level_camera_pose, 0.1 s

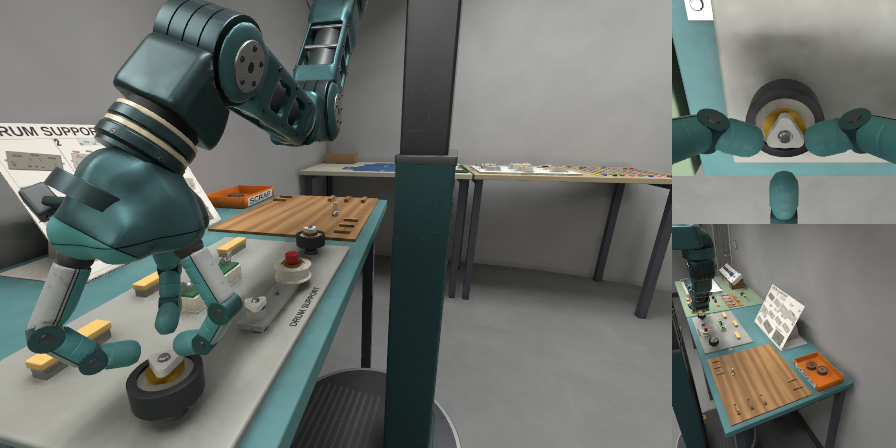R -145 171 224, 0 100 0, 69 0 72, 29, tips 0 -23 136, 20 12 137, -20 12 136. Base. Camera 234, 0 28 96, 100 1 0
R464543306500600500569500572029t500500500i500500500m500500500 B500500500

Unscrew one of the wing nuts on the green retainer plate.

R464540306500600500569500572029
